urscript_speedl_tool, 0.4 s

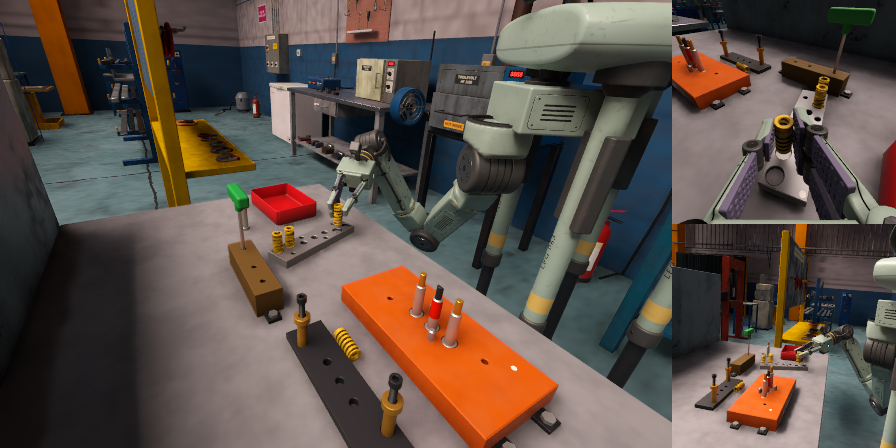R 18 293 669, -33 37 -87, -93 0 36, 19. Base. Camera 364, 1 45 89, 100 -3 0

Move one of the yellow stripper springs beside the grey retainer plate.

speedl(in_tool([-0.022, 0.000, 0.014, 0.00, 0.02, 0.00]), a=5)
rq_move(232)
set_base([0.000, 0.000, 0.000])
